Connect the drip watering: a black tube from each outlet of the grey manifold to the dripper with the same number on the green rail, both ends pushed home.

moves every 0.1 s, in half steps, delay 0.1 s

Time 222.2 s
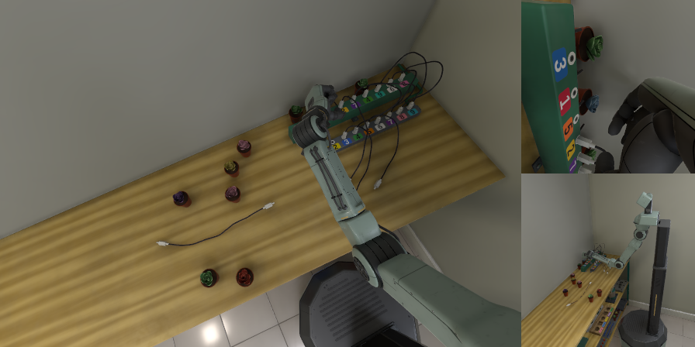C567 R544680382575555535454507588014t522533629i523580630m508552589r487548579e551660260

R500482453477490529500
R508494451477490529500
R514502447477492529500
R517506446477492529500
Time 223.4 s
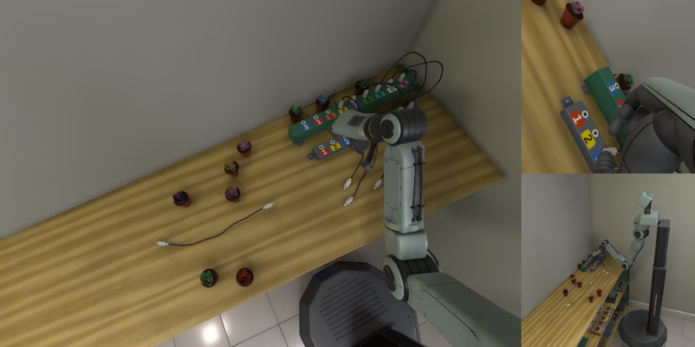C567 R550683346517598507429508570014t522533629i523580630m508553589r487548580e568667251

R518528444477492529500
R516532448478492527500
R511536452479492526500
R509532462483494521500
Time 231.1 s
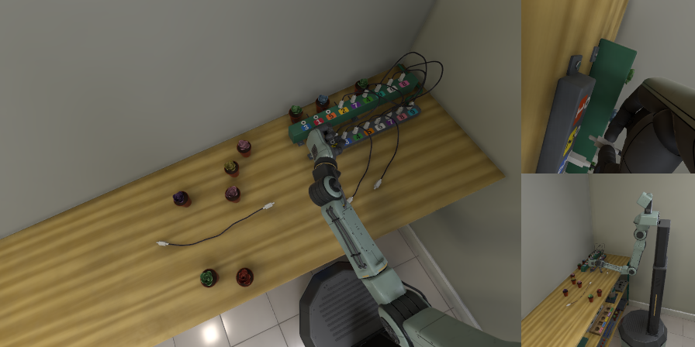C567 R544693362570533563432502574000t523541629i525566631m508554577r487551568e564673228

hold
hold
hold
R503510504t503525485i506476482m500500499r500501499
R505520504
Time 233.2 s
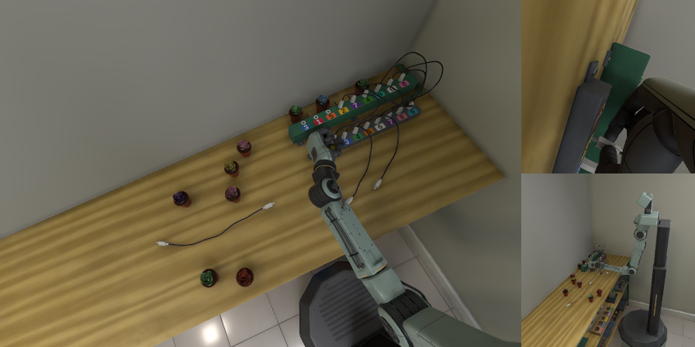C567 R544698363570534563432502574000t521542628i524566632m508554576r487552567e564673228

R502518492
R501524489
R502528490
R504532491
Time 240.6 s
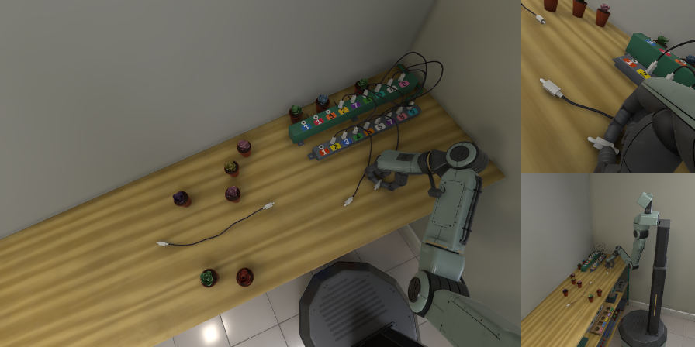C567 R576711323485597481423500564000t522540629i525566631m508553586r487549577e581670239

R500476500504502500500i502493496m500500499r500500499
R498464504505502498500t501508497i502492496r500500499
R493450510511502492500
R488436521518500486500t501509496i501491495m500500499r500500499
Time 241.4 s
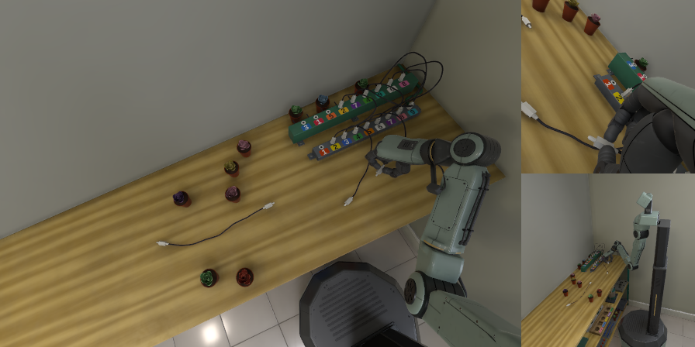C567 R573691330499600501423498564000t522541629i525566632m508553584r487549574e579670239

R475430539529498476500t501512494i502488493m500500498
R471434542529500476500m500500497r500501498
R466436544527504475500t502513494i503487492m500500496r500501497
R464438547527506475500r500501497
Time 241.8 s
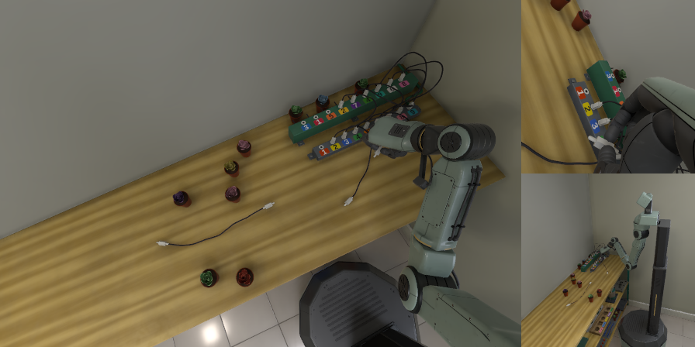C567 R569675339518596522422500563000t522541629i525566632m508553582r487549573e576669243

R461442550527508475500m500500497r500501497
R458448551527510475500t501514493i503486491m500501497r500501497
R457452555527510475500t501515492i503485490
R456458556527510475500
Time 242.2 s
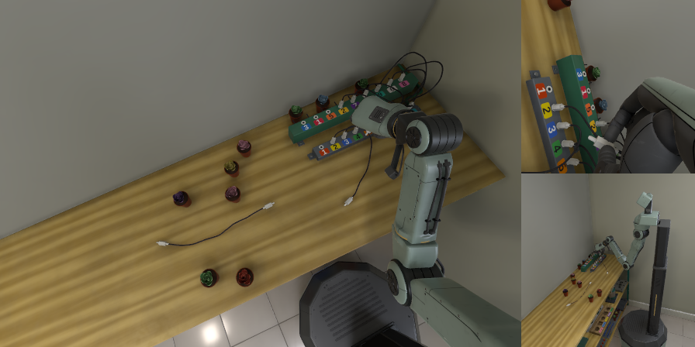C567 R561661351537585538426501568000t522541629i525566632m508553578r487551569e569668248

R458468560525512474500t502516492i503484490
R459480563525512474500i503483489m500500501r500500501
R460490565524512474500t502517491m500500502
R464504567522514473500i504482488r500500502
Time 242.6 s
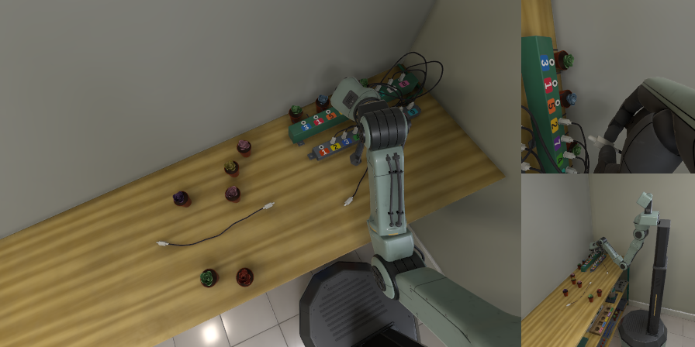C567 R552653365556567549433502574000t522541629i525566632m508554577r487551568e561665253

R465520570523514471500t502518491
R467540571522512473500t502518490i504481487
R472564560517508477500
R478586547513506482500t502519490i504480486
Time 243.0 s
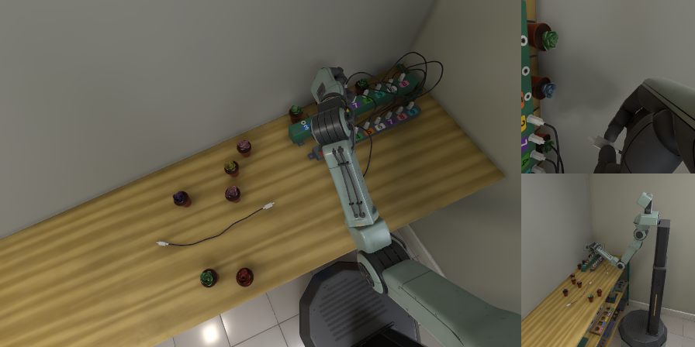C567 R546655380573546550443502582000t522542629i525566632m508554578r487551570e553662257

R487594532510504487500
R493594519506502492500t502520489i504479485r500500499
R499582506
R502564501t503521488i505478484m500500499
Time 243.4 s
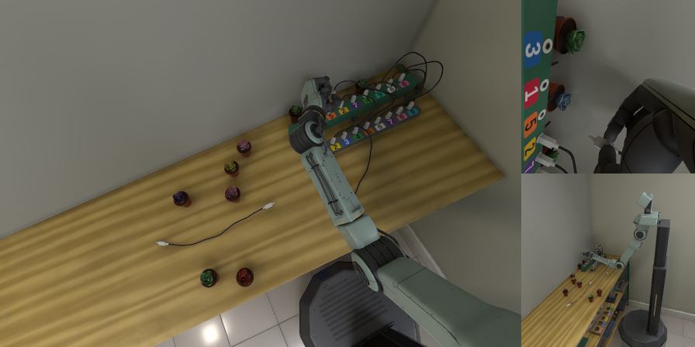C567 R542673388580534550446502584000t522542629i525566632m508554578r487551570e550661258

R503546499r500500499
R503532499t502519490i504481486m500500498r500501498
R500518500t501514493i503484490m500501497r500501497
R500508500t501512495i503487492
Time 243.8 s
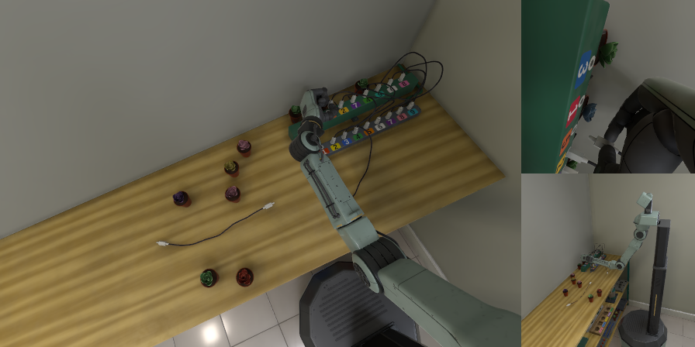C567 R542684388580533550446502584000t523542629i525566632m508554577r487551568e551662257

Rm500500499r500500499
hold
hold
hold
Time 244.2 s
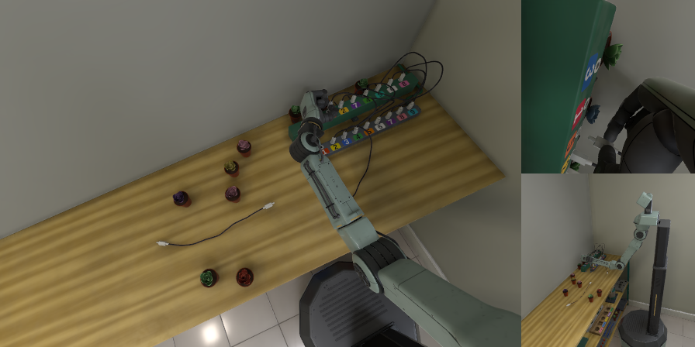C567 R542685388580534550446502584000t523541629i525566632m508554575r487552566e551662257

hold
R502510505
R503520508
R502520505
R500516500
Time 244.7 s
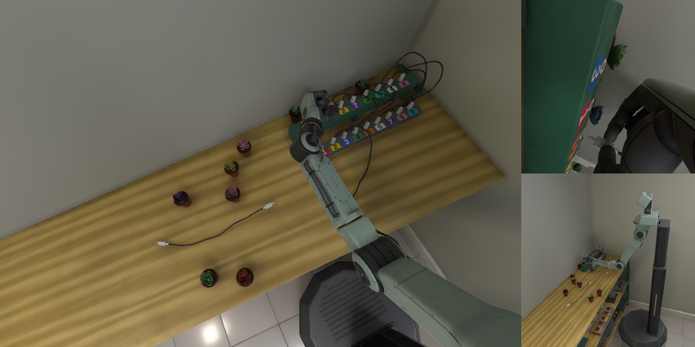C567 R542687389580534550446502584000t523541629i525566632m508554575r487552566e551661258

R500512500
R501512498
Rt502514493i503484490r500500501
Rt503517491i504482487
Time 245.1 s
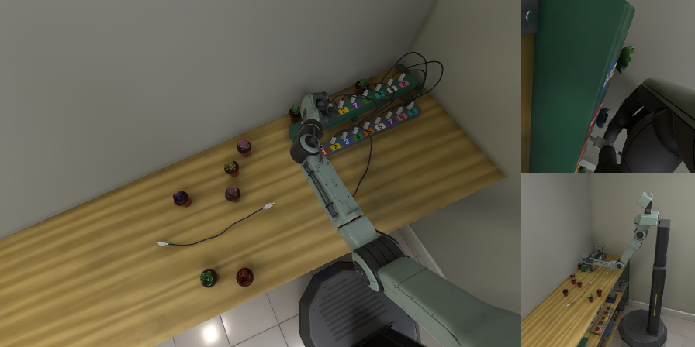C567 R542689389580534550446502584000t522541629i525566632m508554575r487552566e551661258

Rt503519490i504480486
Rt504522488i505478484
R500508500t504525486i506475481
R500514496
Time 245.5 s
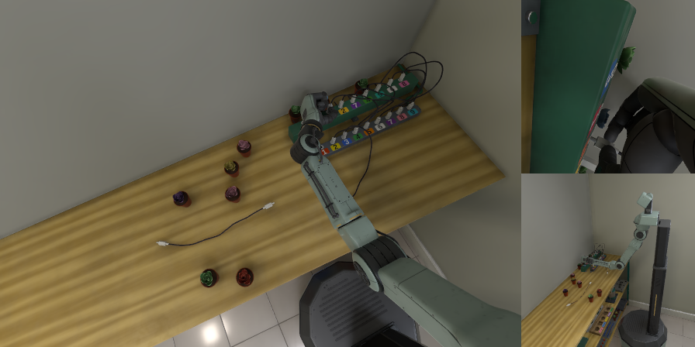C567 R542689389580534550446502584000t522541629i525566632m508554575r487552567e551661258

R501520489
R501522489i506475480
R501526489
R502532490
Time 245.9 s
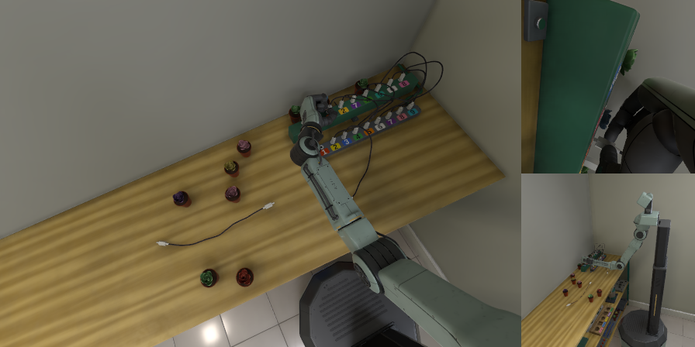C567 R542690388579533551446501584000t521543629i524566633m508554575r487552567e551662257

R504536491498502499500
R504540491
R506540492496500498500
R506536492
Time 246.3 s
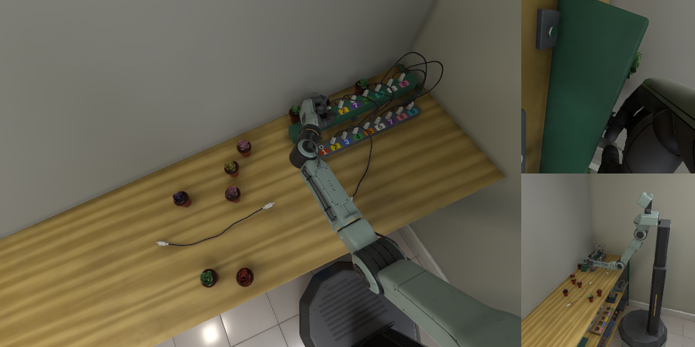C567 R542692387580533551447500585000t519543628i524567633m508554575r487552567e551662257

hold
hold
R504522495
R503510499
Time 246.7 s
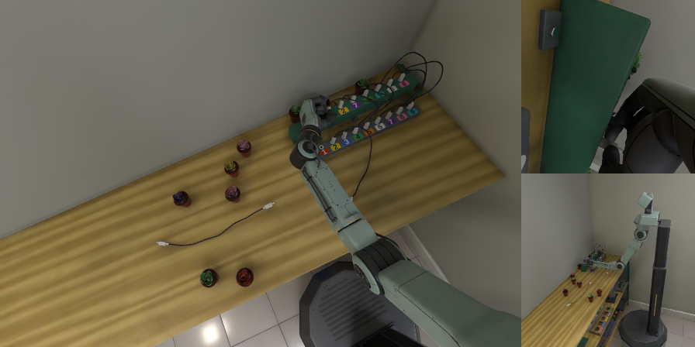C567 R542693387580533551446499584000t518543628i524567633m508554575r487552567e551662257

R503500499
R502494501
R502494501
R501494498
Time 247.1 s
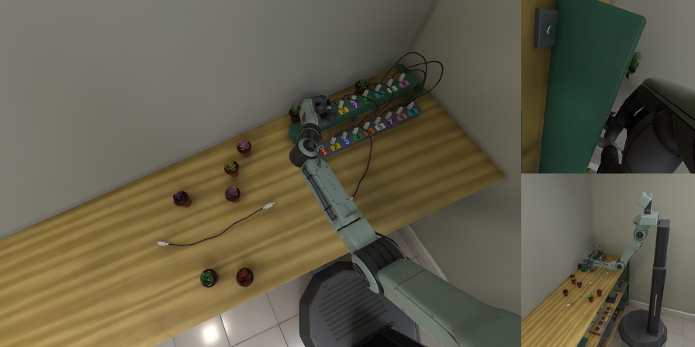C567 R542692388580533550446501584000t520543629i524567633m508554575r487552567e551662257

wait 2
R500498500t503513493i503486491
R502500501t500501500i500499500
Rt500499500i500501500
R502498501
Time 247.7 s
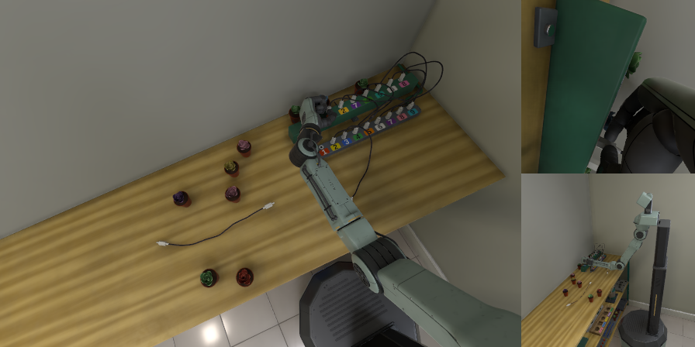C567 R542692388580533550446501584000t520543629i524567633m508554575r487552567e551662257

Rt500499500i500501500
R500498500t500499500i500501500
R492490494t500495500i499505500m500500501r500500501
R480482486t501490500i499511498m500499506r500498505
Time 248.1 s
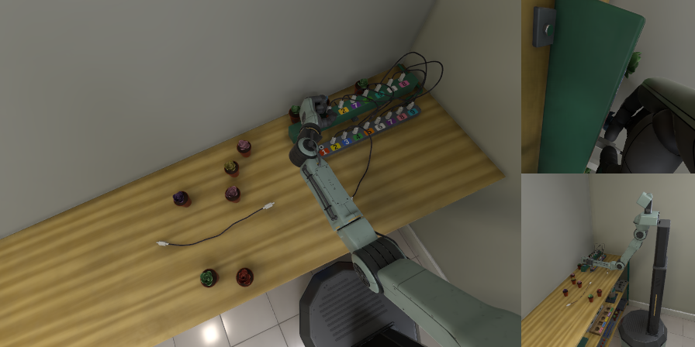C567 R542692388580533550446502584001t520541629i524569633m508554575r487552567e551662257

R466476477498502504500t502490500i499511498m500499507r500499506
R456472471498504510500t501495500i499506498m500500507r500499506
R444466460494506517500t501500500m499500507r500499506
R433464451491508524500t500502500m499500506r500498505
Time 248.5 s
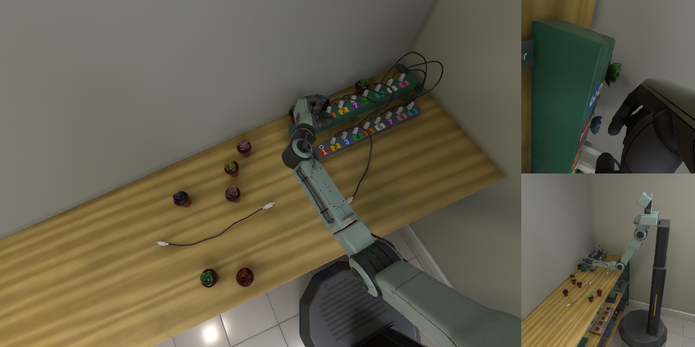C567 R535687383579537549447500585016t522531629i523580631m508553582r487551573e549662255

R424462444490508531500m500499505r500498504
R420462440489510532500t500501500m500500502
R417468437491510529500m500500501
R415476436492508527500m500500501r500500501
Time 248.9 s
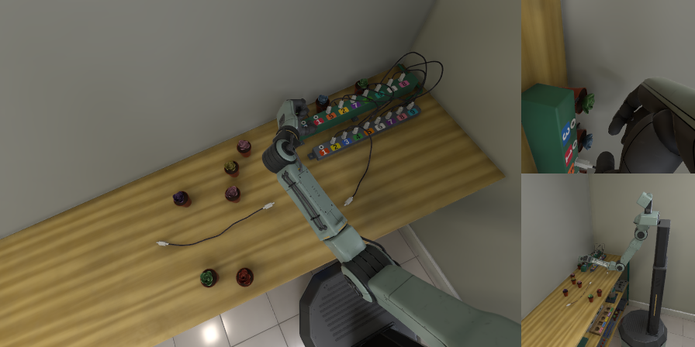C567 R519680371572556541453496588014t522533629i523580630m508553589r487548579e543662253

R416488434490508526500
R416496434491508524500
R414502433492508523500
R415506431492508521500
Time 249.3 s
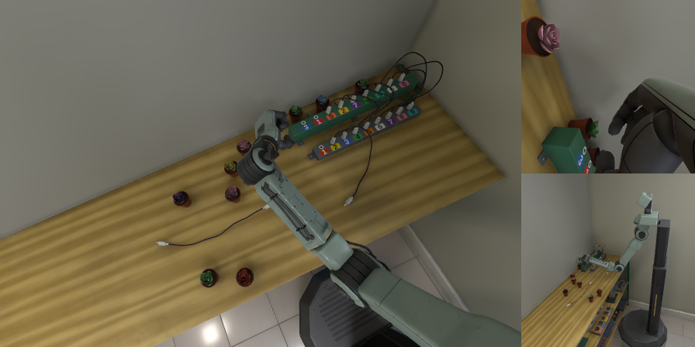C567 R500677356561571534459493591014t522534629i523580630m508552590r487548580e537660250

R417508432492508521500
R419508433492506521500
R418506435492506523500
R418506435492506523500
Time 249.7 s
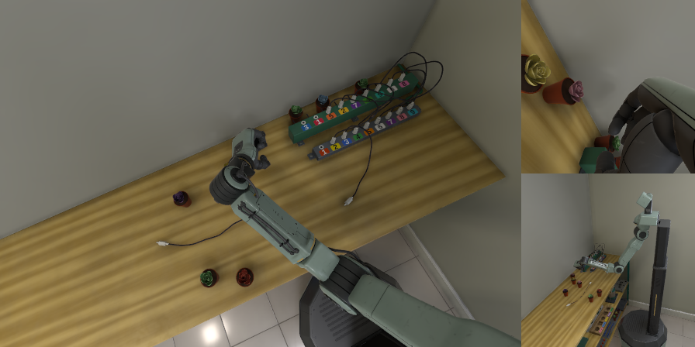C567 R481679340551582527465491593014t522534629i523580630m508552590r487548580e530659247

R418506435492506521500
R419508433492506521500
R419508433492506523500
R418508435492506523500
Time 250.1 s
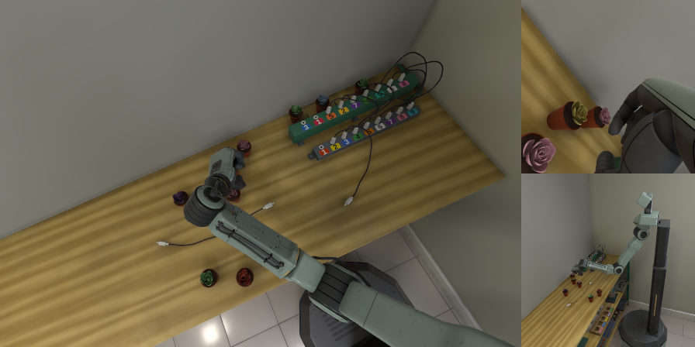C567 R462681325538590520471491595014t522534629i523580630m508552590r487548580e523657243

R418508435494506522500
R419506433494506522500
R419508433492506523500
R419508433492506523500
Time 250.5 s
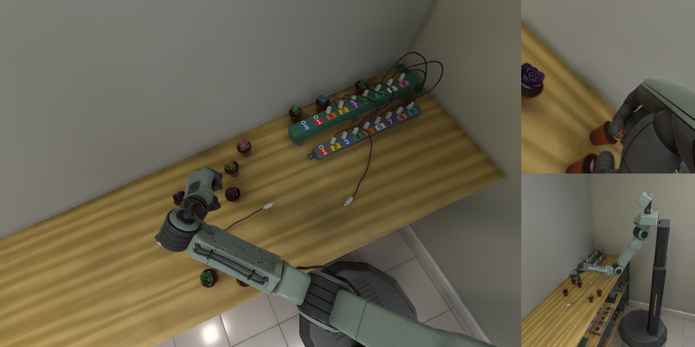C567 R443683310523596514477491597014t522534629i523580630m508552590r487548580e516654239

R419508433492506521500
R421510434492506521500
R420516436493506525500
R423528437492506527500
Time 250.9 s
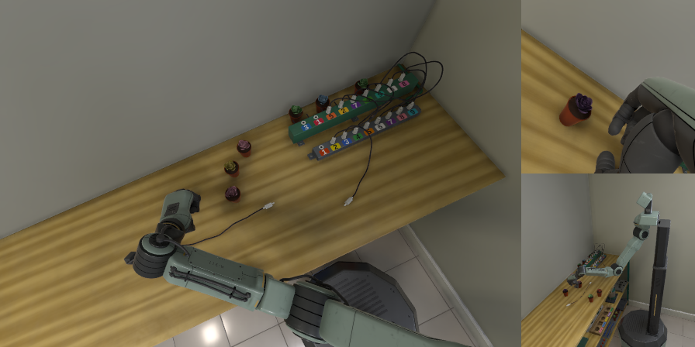C567 R425685295508599508483494598014t522534629i523580630m508552590r487548580e509650235

R433540446492506527500
R444552454492508527500
R461552466493506525500
R474546479492504521500
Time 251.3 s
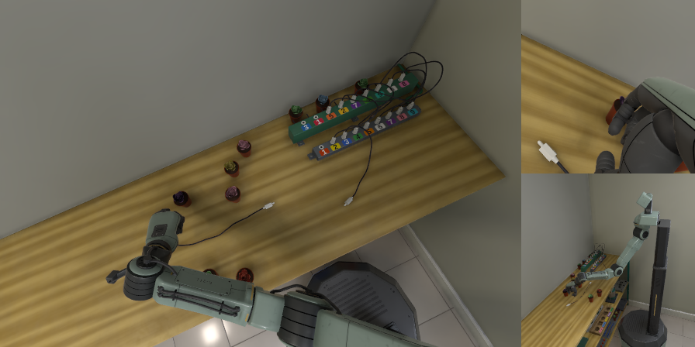C567 R409693283489599502489497599014t522534629i523580630m508552590r487548580e505648230

R484538488495504515500
R489528490497502512500
R496516494
hold
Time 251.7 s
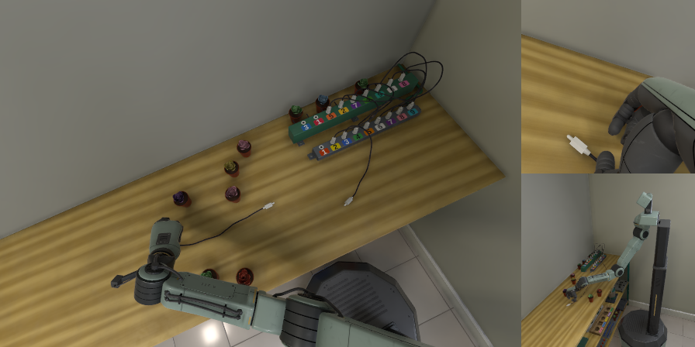C567 R403702279477597499493500600014t522534629i523580630m508552590r487548580e507649229

R500498500499502502500
hold
R499500502500500500500
hold
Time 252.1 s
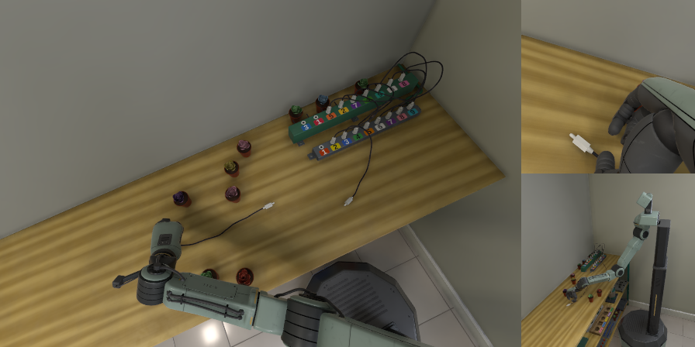C567 R403702278476597498493500600014t522534629i523580630m508552590r487548580e507650229

R497500501
R486508502
R472520502
R471526502
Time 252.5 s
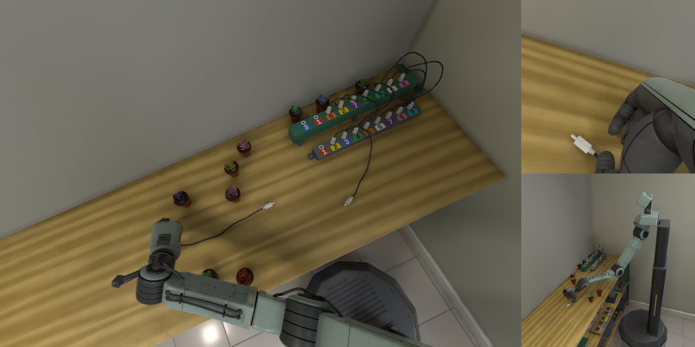C567 R402703279476597498493500600014t522534629i523580630m508552590r487548580e506648229

R477528502t500501500i500498500
R486526502t500504500i500495500
R496520500
R500510500t500503500i500495500
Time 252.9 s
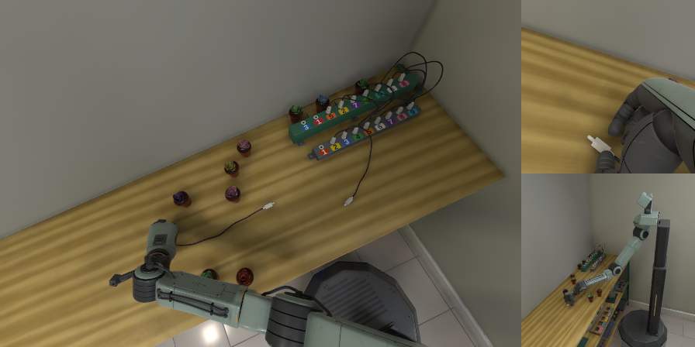C567 R397709279476597498493500600011t522535629i523578630m508552590r487548580e500643230

Rt500502500i500495500
Ri500495500
Rt500502500i500495500
Rt500502500i500495500
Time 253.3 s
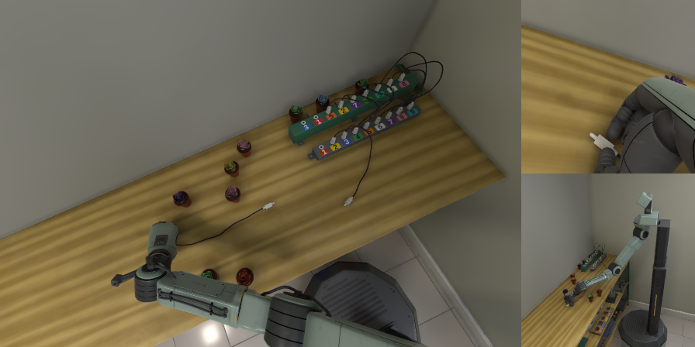C567 R397711279476597498493500600005t522538629i524572631m508552590r487548580e499642230

Rt500503500i500495500
Rt500504500i501495500
Rt501503498i501497498m500500499r500500499
Rm500500498r500500498
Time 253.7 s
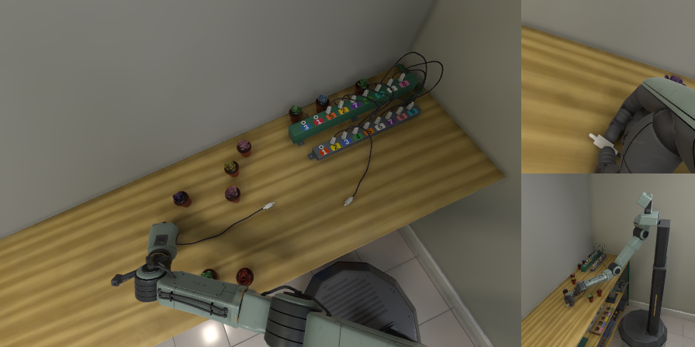C567 R397711279476597498493500600001t522540629i524567632m508552590r487548580e499642230

R500502500t501505498i501495498m500500497r500501497
Ri500495498m500500497
Rt501506498m500500497r500501498
R500500500i501494497r500500498
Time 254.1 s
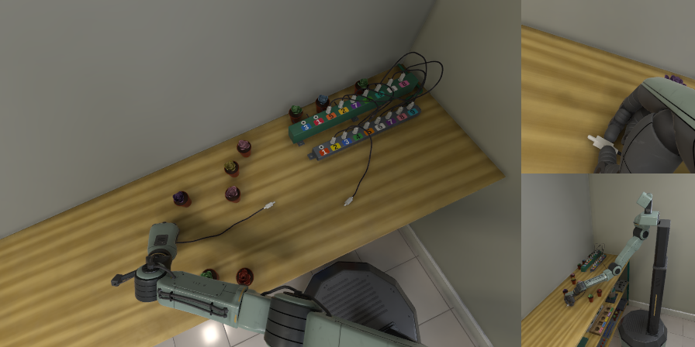C567 R397711279476597498493500600000t522541629i525566631m508553587r487549577e499642230

R500496500500498500500t501507497
R500488500i501493497m500500499
R502480501503500499500t501508497i501493496r500500499
R502472501504500497500t501509496i501492495m500500499
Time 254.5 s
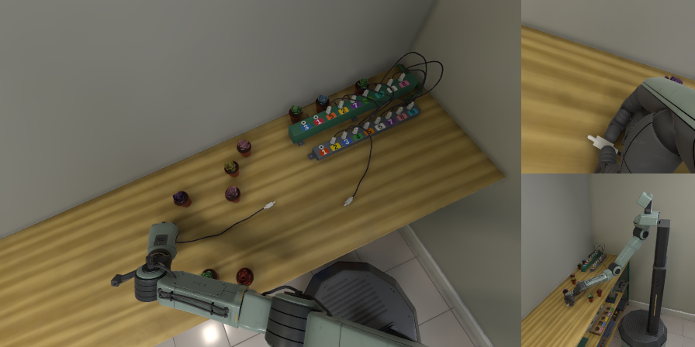C567 R397710279476597498492500600000t522541629i525566631m508553585r487549575e500643230

R503466499505502494500i502492495m500500498r500500498
R502458501509502491500t502510496i502491495m500500497r500501497
R504452502512502488500t502510495m500500496
R506446501513504486500t502511495i502490494r500501497
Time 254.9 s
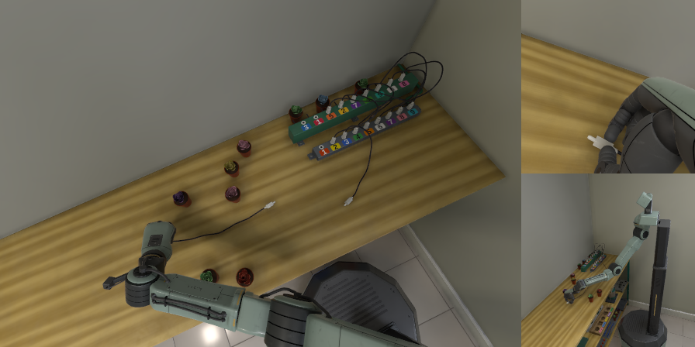C567 R397702279480598503493496600000t522541629i525566631m508553582r487549573e499642229

R507438499515506483500m500501497
R506430501517506482500t502512494i502489493
R506428501521506479500i501488493
R509428500525506476500t502513494i501488492m500500501
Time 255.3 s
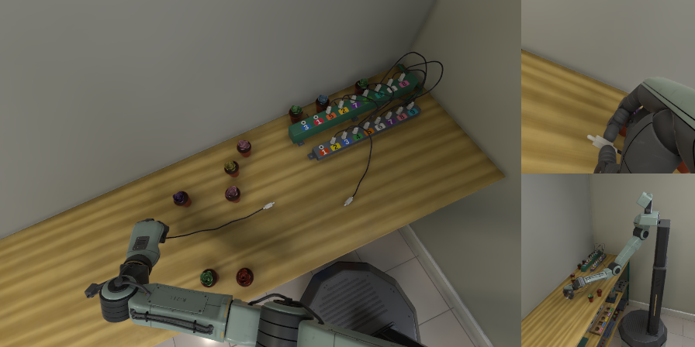C567 R399689280492599515496485599000t522541629i526566631m508554578r487550570e494638227

R509428500525506474500i502487492r500500501
R509430500525508474500t502514493m500499502
R509430500527506475500i502486491
R511430501527504475500t502515492i501485490
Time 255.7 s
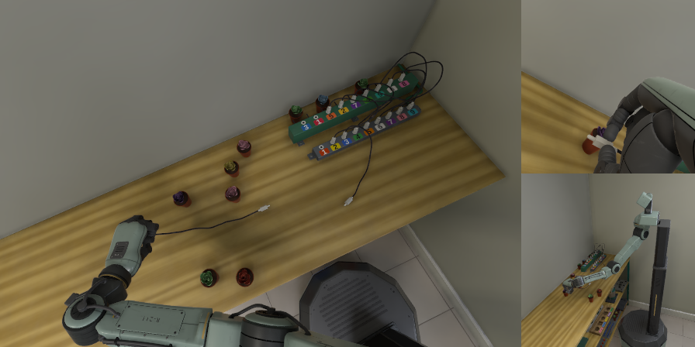C567 R402673281511594533496468595000t522542629i527566632m508553580r487550571e487629223

R511430501527504475500
R511428501526504477500
R511430501528500478500t503517491i502484489m500500499
R511430501528498478500
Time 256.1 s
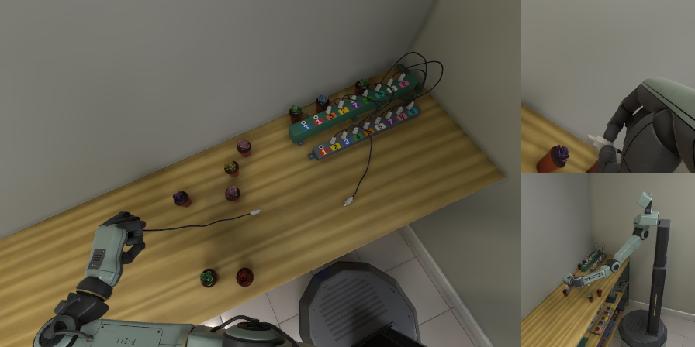C567 R405657282528582550491450586000t522542629i525566631m508553580r487550571e482621220

R511430501528498478500
R510430502529500476500t503518490i503483488r500500499
R510434502529500476500
R508434502531500477500t503519489i503482487m500501499
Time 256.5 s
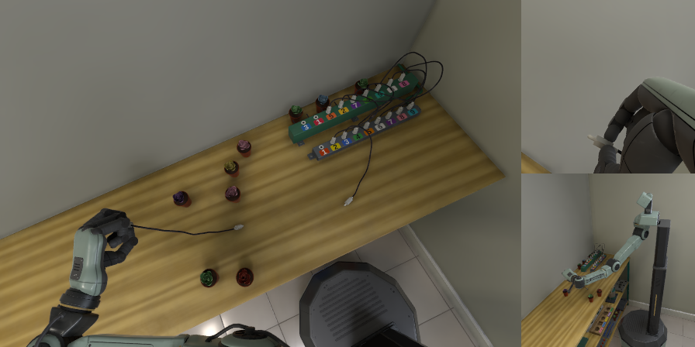C567 R408640283540564566481435574000t522542629i525566631m508553579r487550571e481619218

R511436501532500475500
R510436502530502474500t503520489i503481487
R514442504526506477500t503521488i503480486m500500499r500501499
R518446509525508479500
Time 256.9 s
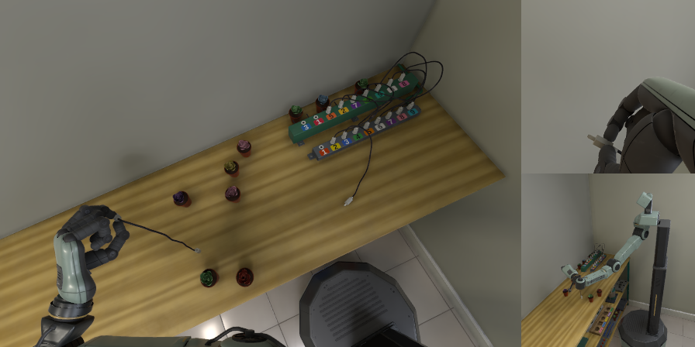C567 R410625283549539578468425558000t522542629i526566631m508554579r487550570e481619217

R528456511521510479500
R535464514517514482500t504522487i504479485m500500499
R545470517514516484500
R552474520510516487500t504523487i505478484r500500499
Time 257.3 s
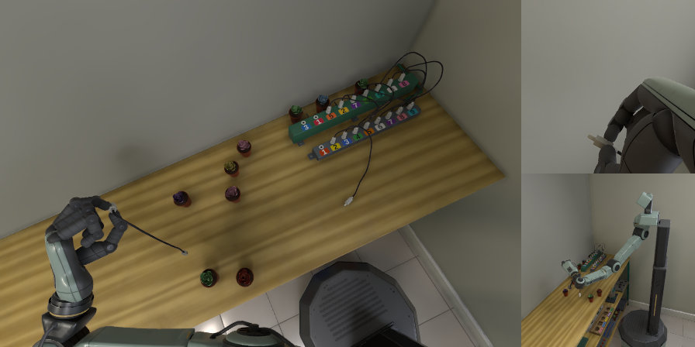C567 R416613285560518578460422549000t522542629i525566631m508554578r487551569e483622219

R564482524508516488500
R573488528505516489500t503524485i505477483m500500499
R583496530500516491500
R588500533497514492500
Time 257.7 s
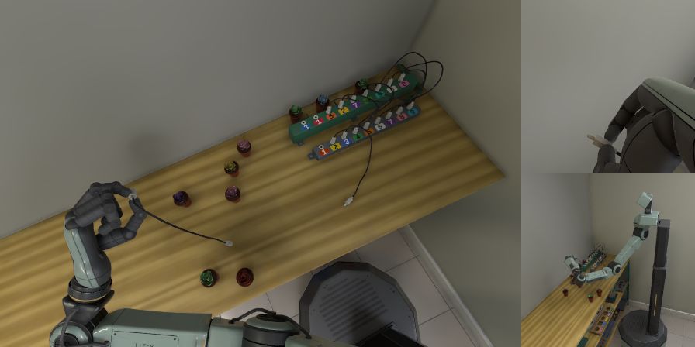C567 R430609290570508571459423549000t523542629i525566631m508554577r487551568e490633222

R597502534497512492500
R598502535495510491500
R600502536494508490500
R603502535494506490500
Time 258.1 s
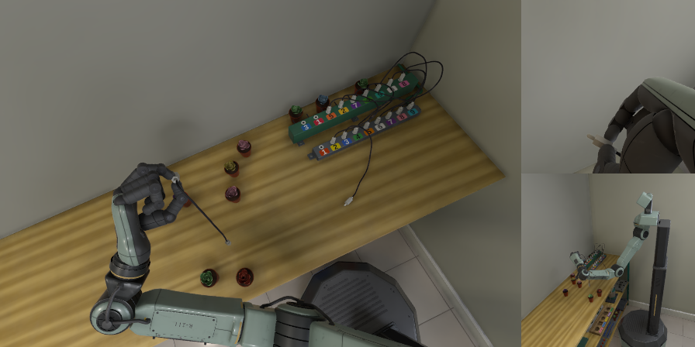C567 R451609298576506564459427556000t524542629i525566631m508554576r487551568e503647226

R603502535494506490500
R603502535493504488500
R602504537493502488500
R600504536492502489500
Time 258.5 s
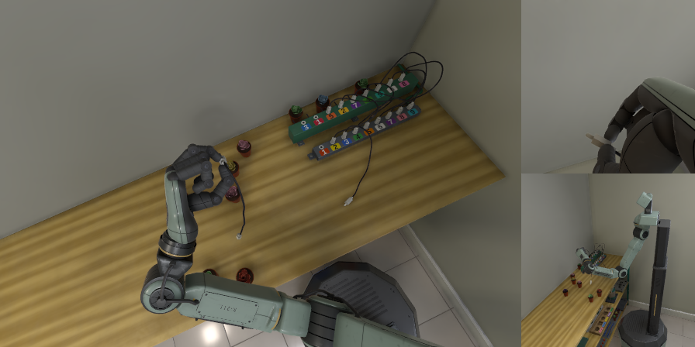C567 R474609305579504561456434561000t524542629i525566631m508554576r487551568e519658228

R593510533490502489500
R584520529489502490500
R574532526486502491500
R562542523485502491500
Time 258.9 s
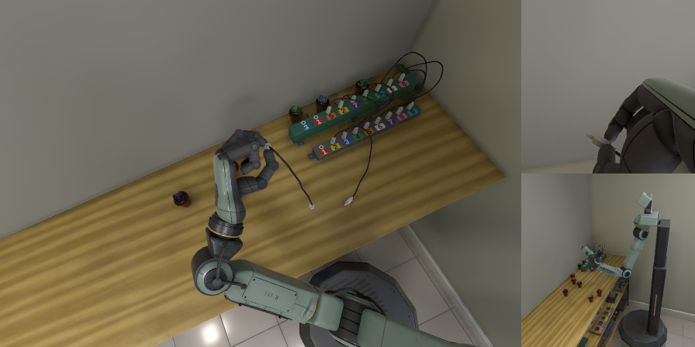C567 R495611313580503560452443567000t524542629i525566631m508554576r487551568e534666228

R553552518483500490500t502522487i505478484m500501499r500501499
R543560516480500491500t502518490i504482487r500501498
R533570515478500494500t501514493i503485490m500501498
R525578516477500493500t501512494i503487492
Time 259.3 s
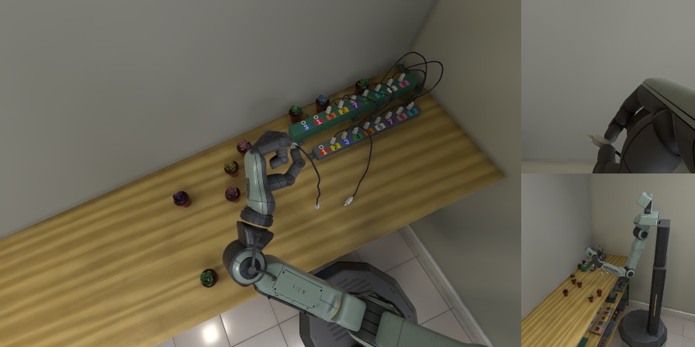C567 R507623317580505559448456574000t524542629i525566631m508554575r487552567e546670226

R517584521476500495500
R511584527475502497500t501515492i503485490m500500501
R511580538477500498500t501518491i504483488r500500501
R513572548478500499500t501520489i504480486
